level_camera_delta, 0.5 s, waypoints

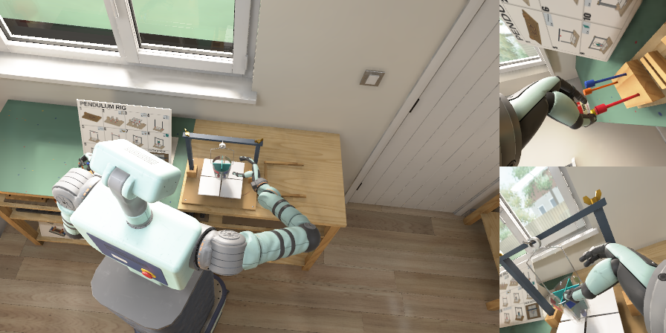R 44 1251 796, -89 25 39, 38 -10 92, 60, tips 13 3 105, 20 76 105, 5 75 105. L -634 1349 816, -70 64 -33, 44 1 -90, 14, tips 13 -21 104, 13 -57 105, 5 -36 62. Base. Camera 1486, 6 84 54, 100 -7 0

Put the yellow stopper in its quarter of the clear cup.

R500500500500500500499t500500500i500500500m500500500 L481516492500500500501t500500500i500500500m500500499 B500500500
